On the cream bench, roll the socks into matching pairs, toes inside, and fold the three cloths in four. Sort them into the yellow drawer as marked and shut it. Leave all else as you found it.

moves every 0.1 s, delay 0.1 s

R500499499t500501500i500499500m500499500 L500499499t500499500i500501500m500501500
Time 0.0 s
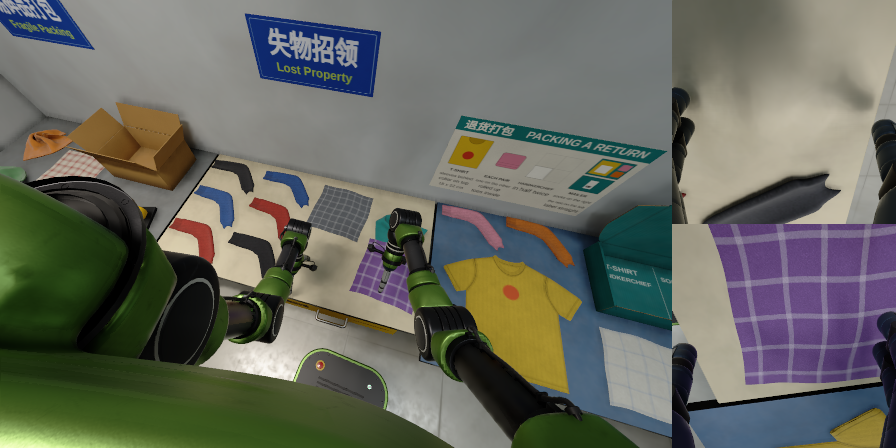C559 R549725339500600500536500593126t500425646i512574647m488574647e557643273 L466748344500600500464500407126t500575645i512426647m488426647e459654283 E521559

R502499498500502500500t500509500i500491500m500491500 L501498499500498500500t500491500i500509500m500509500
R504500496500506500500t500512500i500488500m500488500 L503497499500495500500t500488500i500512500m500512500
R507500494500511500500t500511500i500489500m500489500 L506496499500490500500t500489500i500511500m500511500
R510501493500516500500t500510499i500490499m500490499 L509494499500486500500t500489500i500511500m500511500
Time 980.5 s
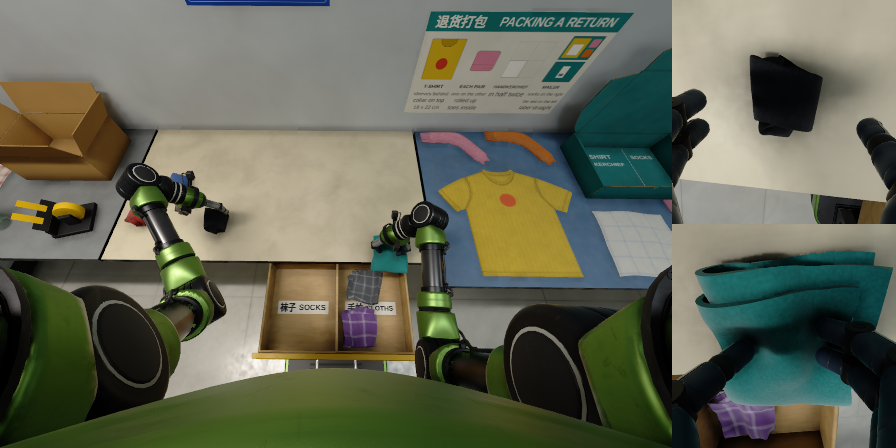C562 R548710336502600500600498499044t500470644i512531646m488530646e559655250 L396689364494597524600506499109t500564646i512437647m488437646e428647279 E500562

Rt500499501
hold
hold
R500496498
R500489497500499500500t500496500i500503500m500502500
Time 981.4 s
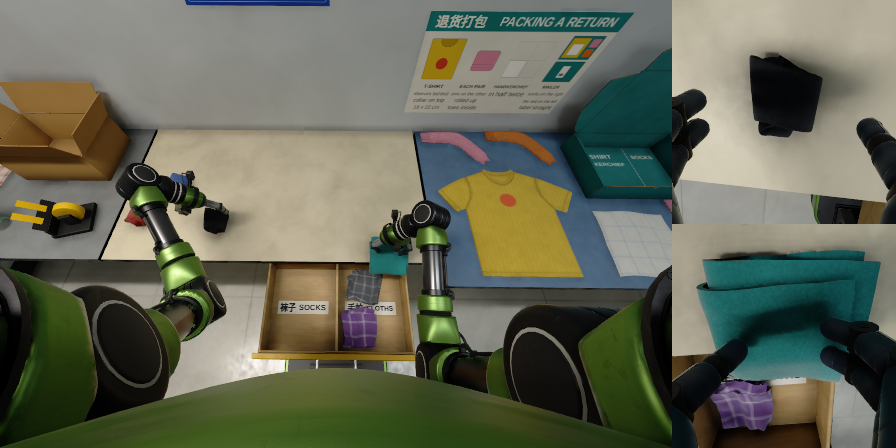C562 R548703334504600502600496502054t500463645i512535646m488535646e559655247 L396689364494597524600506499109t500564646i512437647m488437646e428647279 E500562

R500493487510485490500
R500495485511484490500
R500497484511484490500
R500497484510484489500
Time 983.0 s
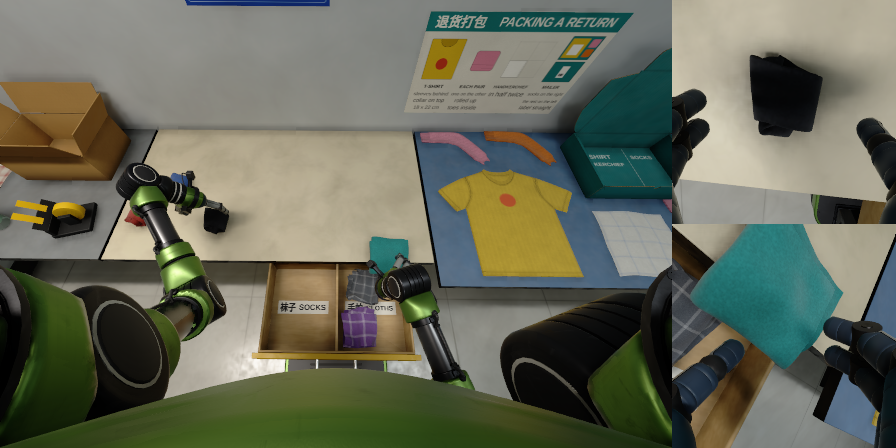C562 R548701317525573563558436551058t500462645i512536646m488537646e570647209 L396689364494597524600506499109t500564646i512437647m488437646e428647279 E500562

R501508488511483490500
R501508488511484490500
R501507488511484490500
R501508489511484489500
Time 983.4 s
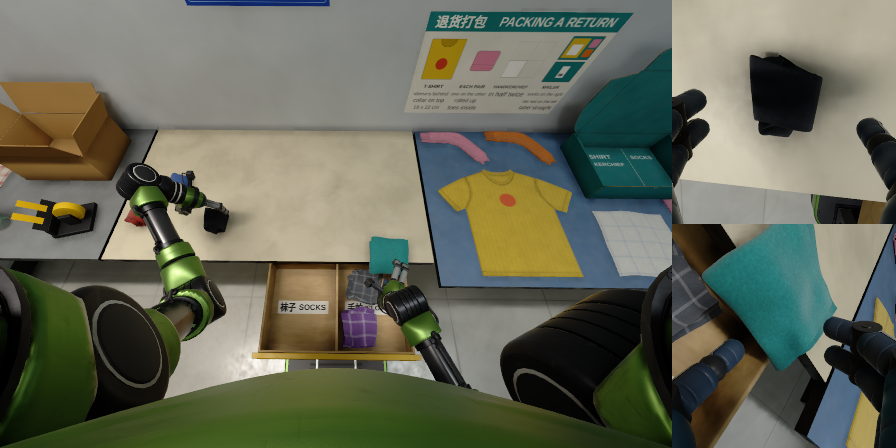C562 R547704313520561577538423551058t500462645i512536646m488537646e578642203 L396689364494597524600506499109t500564646i512437647m488437646e428647279 E500562

R501508489511484489500
R501508489511484489500
R502508488510484490500
R502507489510484490500
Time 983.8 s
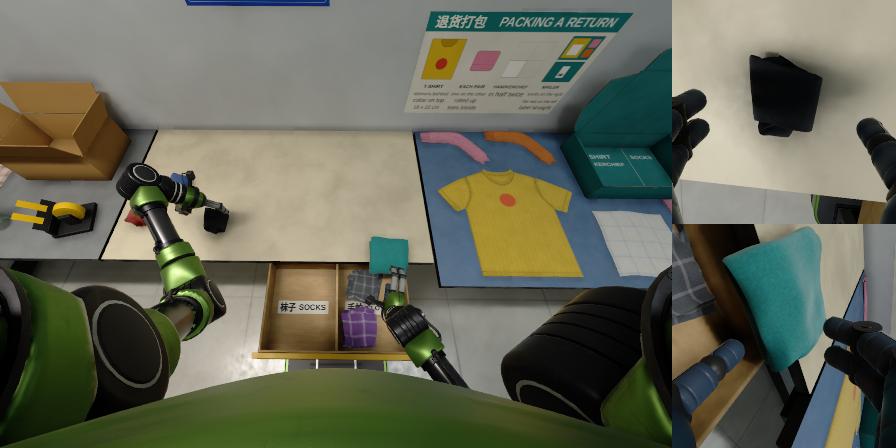C562 R547706310511548587517413546058t500462645i512536646m488537646e586638200 L396689364494597524600506499109t500564646i512437647m488437646e428647279 E500562

R502506491509487491500
R501505493507490493500
R500503495505494496500
hold
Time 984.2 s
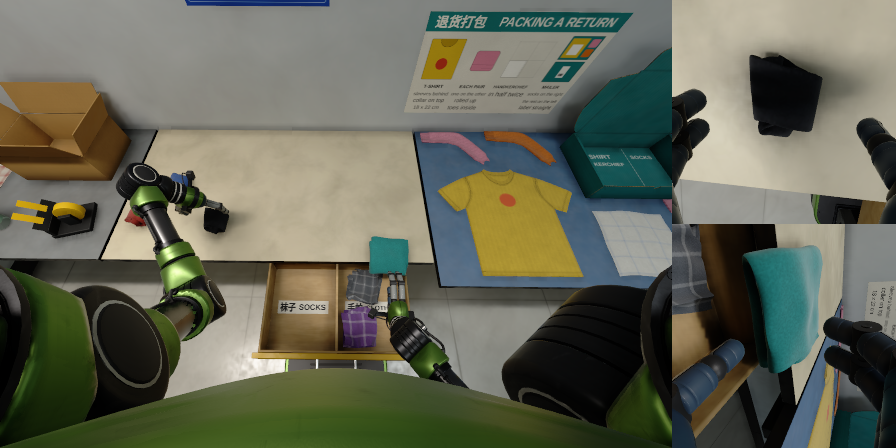C562 R548708308501538592502408538058t500462645i512536646m488537646e592635199 L396689364494597524600506499109t500564646i512437647m488437646e427647279 E500562

hold
hold
R501501501t500496500i500505500m500504500
R501503503t500494500i500507500m500506500
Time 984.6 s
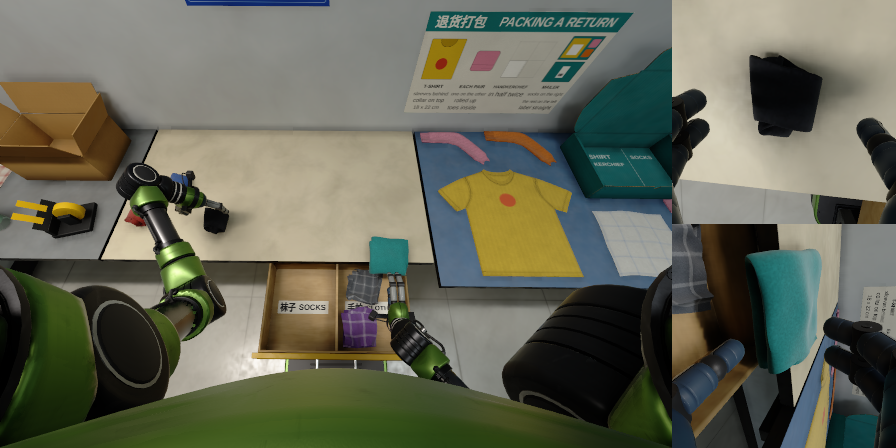C562 R547709307500537593500407537058t500462645i512536646m488537646e593634199 L396689364494597524600506499109t500564646i512437647m488437646e427647279 E500562

R501506506
R500509508
R501511509
R501511509
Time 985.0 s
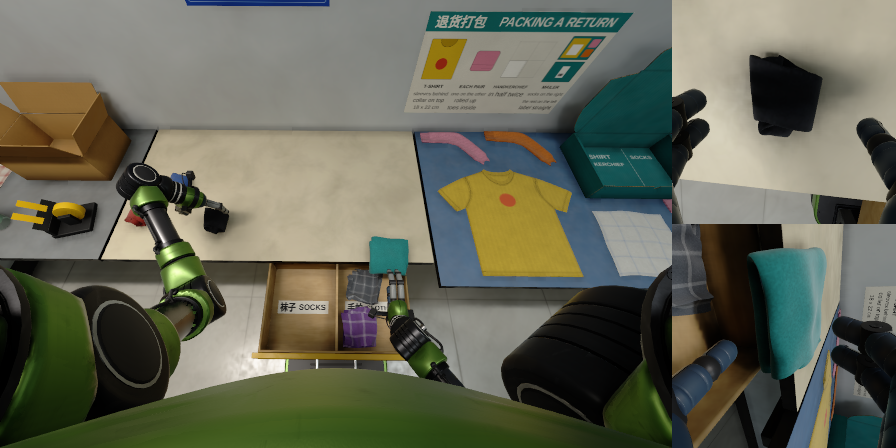C562 R548711310500537593500407537069t500456645i512543646m488543646e589636198 L396689364494597524600506499109t500564646i512437647m488437646e427647279 E500562

R501510509
R500508510
R500507511
R500505513
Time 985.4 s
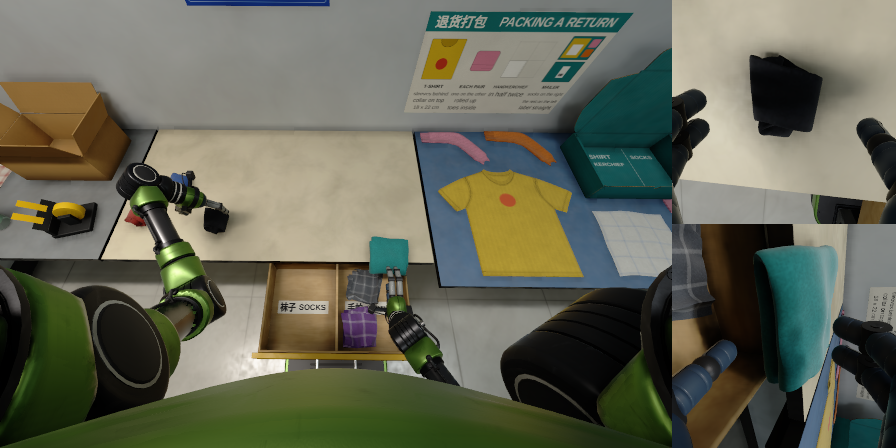C562 R548715313500537593500407537070t500456645i512543646m488543646e583639199 L396689364494597524600506499109t500564646i512437647m488437646e428647279 E500562

R500503514
R501502514
R500500514
R501500514
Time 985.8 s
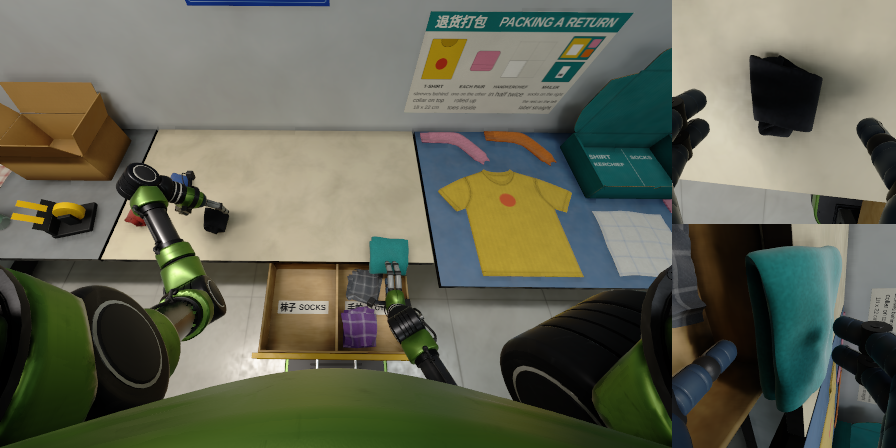C562 R548716318500537593500407537070t500456645i512543646m488543646e578641201 L396689364494597524600506499109t500564646i512437647m488437646e428647279 E500562

R500499514
R501499513
R500499511
R500499508
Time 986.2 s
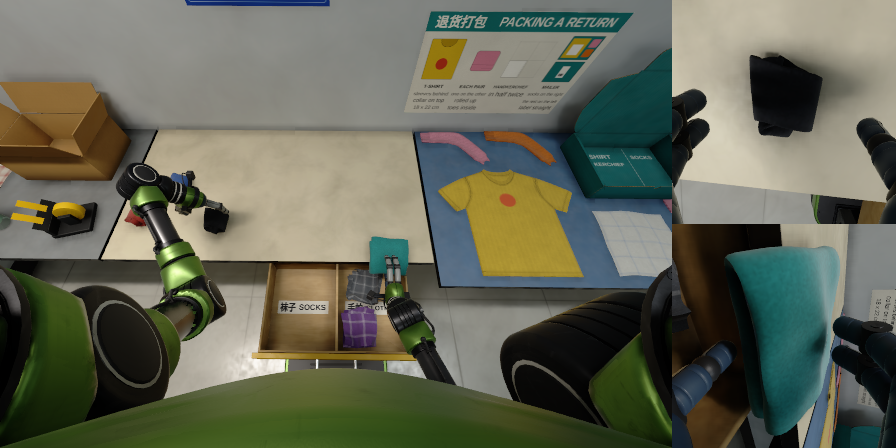C562 R548716323500537593501407537070t500456645i512543646m488543646e573643203 L396689364494597524600506499109t500564646i512437647m488437646e428647279 E500562

R500499504
hold
hold
hold
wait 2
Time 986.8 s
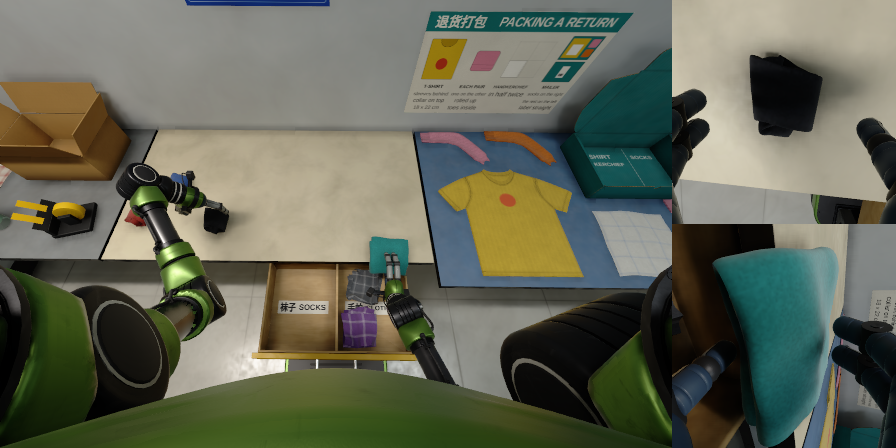C562 R548716325500537593500407537070t500456645i512543646m488543646e572644204 L396689364494597524600506499109t500564646i512437647m488437646e428647279 E500562

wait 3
R501500502
R501501504
R501501506
R500500505
R500499503
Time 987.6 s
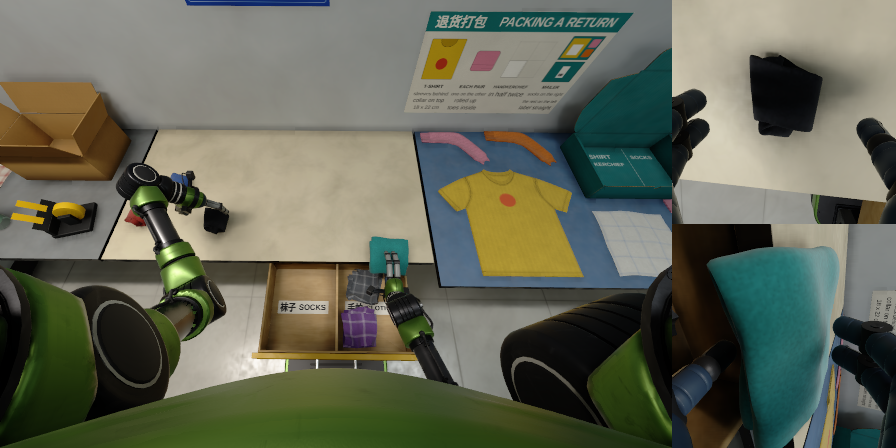C562 R548716327500537593500407537070t500456645i512543646m488543646e571645205 L396689364494597524600506499109t500564646i512437647m488437646e428647279 E500562

hold
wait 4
Rt500505500i500495500m500495500
R501499498
R501498498t500505500i500495500m500495500
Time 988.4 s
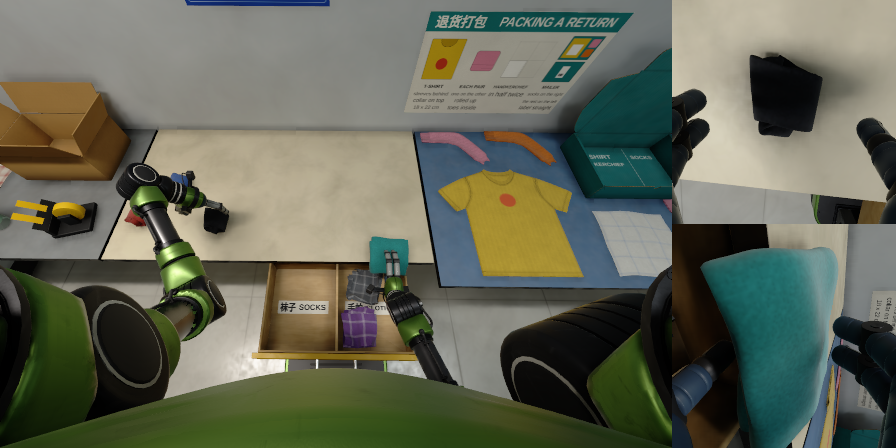C562 R548716327500537593500407537069t500457645i512542646m488542646e571645206 L396689364494597524600506499109t500564646i512437647m488437646e428647279 E500562

R500498497t500505500i500495500m500495500
R500498498t500505500i500495500m500495500
R500498498t500505500i500495500m500495500
R501497498t500505500i500495500m500495500
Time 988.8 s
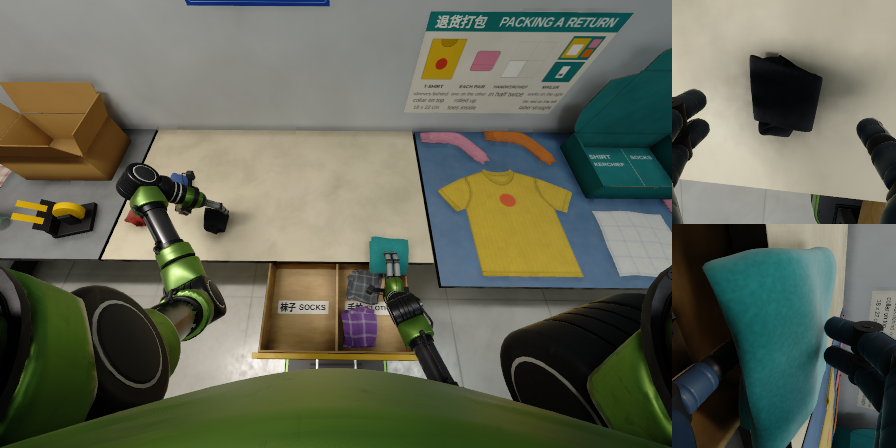C562 R548715327500537593500407537056t500463645i512536646m488536646e571645205 L396689364494597524600506499109t500564646i512437647m488437646e428647279 E500562

Rt500505500i500495500m500495500
R500498498t500505500i500495500m500496500
R500498498t500505500i500495500m500496500
R500498497t500505500i500495500m500496500
